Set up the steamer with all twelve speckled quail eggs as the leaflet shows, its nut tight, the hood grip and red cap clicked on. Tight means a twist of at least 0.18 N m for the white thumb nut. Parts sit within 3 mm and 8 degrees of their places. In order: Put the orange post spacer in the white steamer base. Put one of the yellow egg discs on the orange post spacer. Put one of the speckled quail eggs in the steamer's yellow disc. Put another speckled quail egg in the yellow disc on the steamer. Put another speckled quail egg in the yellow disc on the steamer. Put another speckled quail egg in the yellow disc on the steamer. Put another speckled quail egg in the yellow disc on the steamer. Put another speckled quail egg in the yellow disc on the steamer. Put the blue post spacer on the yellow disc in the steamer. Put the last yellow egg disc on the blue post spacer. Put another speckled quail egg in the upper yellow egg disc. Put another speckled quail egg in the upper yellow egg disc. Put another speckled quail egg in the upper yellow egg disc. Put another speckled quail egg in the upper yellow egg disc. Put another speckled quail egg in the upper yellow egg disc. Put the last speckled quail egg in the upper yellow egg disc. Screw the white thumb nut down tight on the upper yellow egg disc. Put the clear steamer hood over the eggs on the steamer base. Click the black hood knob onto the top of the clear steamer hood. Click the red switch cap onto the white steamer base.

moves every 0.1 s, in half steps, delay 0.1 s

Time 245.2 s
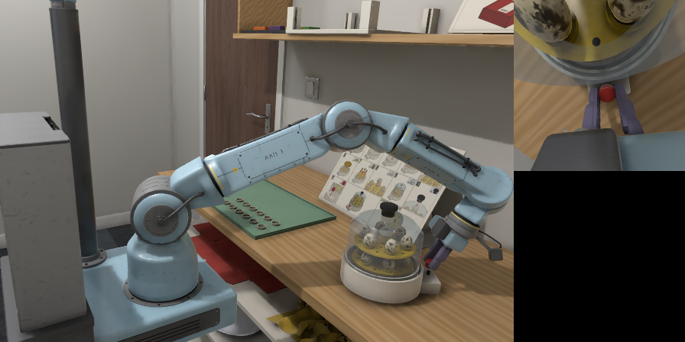C517 R601611453459591502503500600020e546536460

R503522503
R500518502
R500516500
R502520500
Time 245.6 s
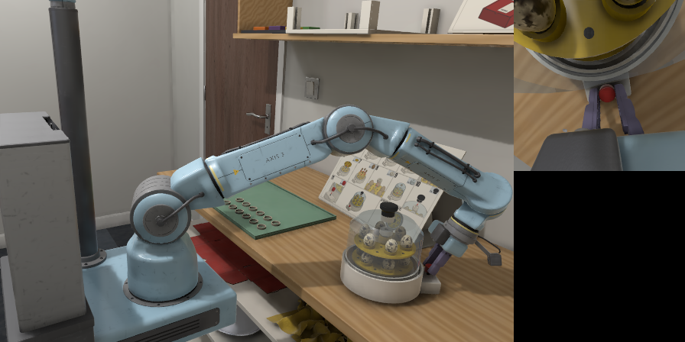C517 R601614453459591502503499600020e547538460

hold
hold
R502500500
R502496500
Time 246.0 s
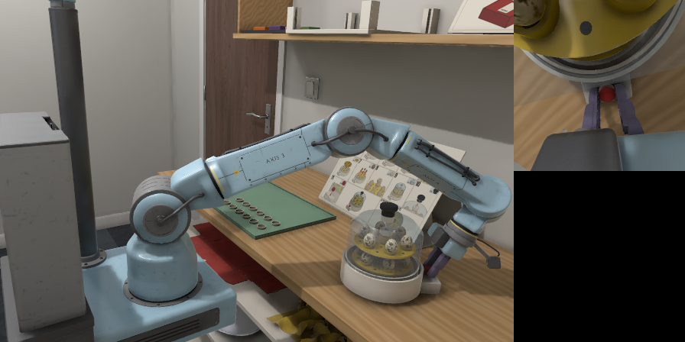C517 R601616453459591502503499600020e547539460

R502496500
hold
R502498500
hold
R502496500
R502490500
